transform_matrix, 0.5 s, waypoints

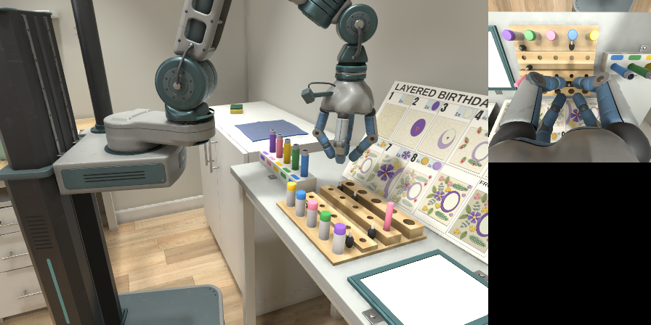R 539 -172 149, 0 0 -100, 52 86 0, 26, tips 0 -23 157, 22 0 157, 0 22 157, -23 0 157. Base. Camera 255 -813 406, 9 92 -38, 99 -11 -3
matrix: -0.856 0.517 -0.003 0.539 0.517 0.856 0.003 -0.172 0.005 0.001 -1.000 0.149; gripper: 0.026; thumb: 0.000 -0.023 0.157; index: 0.022 0.000 0.157; middle: 0.000 0.022 0.157; ring: -0.023 0.000 0.157
base: 0.000 0.000 0.000

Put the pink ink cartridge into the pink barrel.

matrix: -0.855 0.518 0.002 0.589 0.518 0.855 -0.001 -0.300 -0.002 0.000 -1.000 0.122; index: 0.023 0.000 0.157
